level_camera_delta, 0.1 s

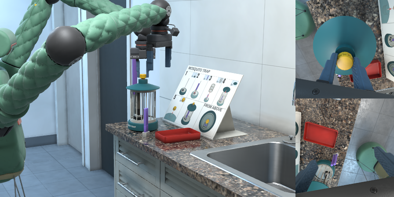R 45 203 1792, 0 100 0, -58 0 -82, 110. L -21 274 2066, 0 100 -1, 100 0 -2, 29. Base. Camera 524, 0 18 98, 100 0 0

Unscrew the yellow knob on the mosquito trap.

R500500500500500500500 L501501501501490500471 B500500500
